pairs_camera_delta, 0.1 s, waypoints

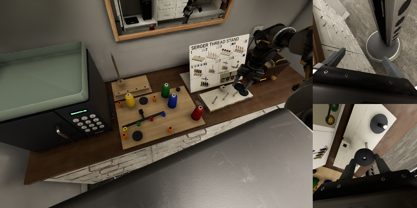R 494 -107 773, -8 67 74, 90 36 -23, 57. L -214 450 554, 65 26 72, -39 92 1, 110. Base. Head -22 57. Camera 1620, 0 -54 -84

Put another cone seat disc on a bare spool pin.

R: position x=+12 y=+3 z=+4 rotation rx=-0.1 ry=-0.3 rz=-1.1 grip=-10 | L: position x=+0 y=+0 z=-1 rotation rx=-0.3 ry=-0.1 rz=+0.0 | base forward=+0 left=+0 turn_left=+0.0 | head pan=+1.1 tilt=-0.1
